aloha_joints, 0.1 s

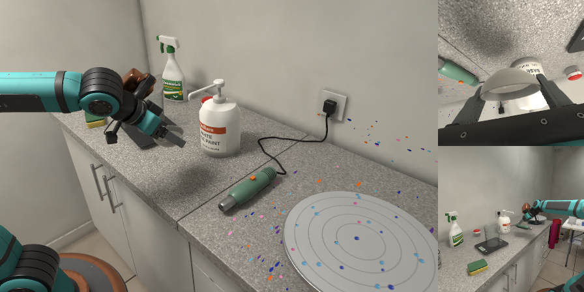R joints 33 -27 123 24 48 -38, 479 -193 145, 67 -8 -74, 11 99 -1, 83. Camera 81 -810 575, 57 62 -54, 72 -69 -2
[0.581, -0.470, 2.141, 0.423, 0.833, -0.660, 0.76]

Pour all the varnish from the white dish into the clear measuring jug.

[0.480, -0.462, 2.079, 0.487, 0.929, -0.762, 0.67]
